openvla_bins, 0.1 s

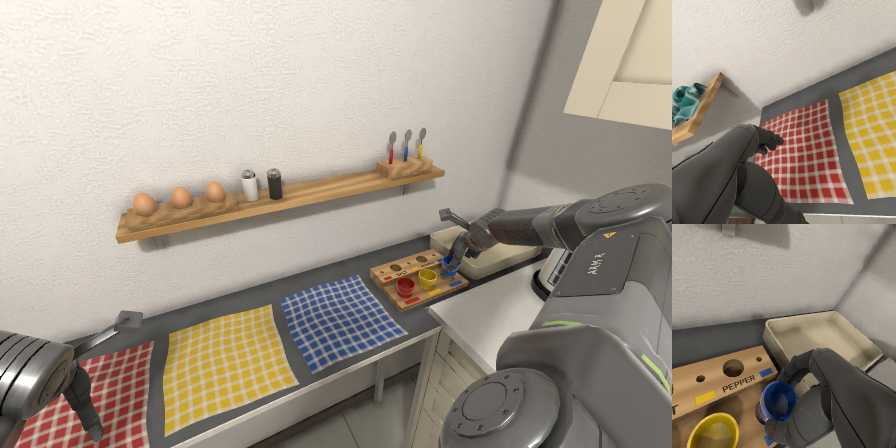R 335 108 870, -23 78 58, 44 -45 78, 44, tips 15 16 124, 24 75 125, 6 74 125, -11 42 56, -22 42 51. L -383 275 460, 0 87 50, 75 33 -57, 96, tips 15 12 123, 21 -106 124, 4 -106 125, -13 -107 122, -28 -104 102. Base. Head -49 30. Camera 603, 0 -87 -50

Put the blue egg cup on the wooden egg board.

127 128 128 128 128 128 76 128 128 128 128 128 128 128 128 128 128 128 128 128 128 128 128 128 128 128 128 128 255 128 128 128 128 128 128 128 128 128 128 128 128 128 128 128 128 128 128 128 128
